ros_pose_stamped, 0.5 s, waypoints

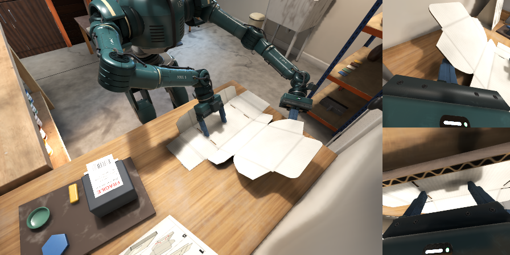R 497 -63 18, 55 1 -84, -2 100 0, 100. L 707 150 60, 45 -80 -39, -87 -49 0, 0. Base. Camera 763 -486 610, -43 45 -78, 67 74 5
right_pose: {position: {x: 0.4975, y: -0.0635, z: 0.0184}, orientation: {x: -0.012, y: 0.958, z: 0.003, w: 0.287}}
right_gripper: {position: 0.0995}
left_pose: {position: {x: 0.7070, y: 0.1501, z: 0.0602}, orientation: {x: 0.718, y: -0.422, z: 0.477, w: 0.280}}
left_gripper: {position: 0.0000}
base: {forward: 0.0000, left: 0.0000, turn_left: 0.000}

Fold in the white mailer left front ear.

right_pose: {position: {x: 0.4965, y: -0.0624, z: 0.0082}, orientation: {x: -0.017, y: 0.961, z: 0.006, w: 0.277}}
right_gripper: {position: 0.0996}
left_pose: {position: {x: 0.6443, y: 0.1262, z: 0.1502}, orientation: {x: 0.681, y: -0.493, z: 0.437, w: 0.320}}
base: {forward: -0.0002, left: -0.0003, turn_left: 0.000}
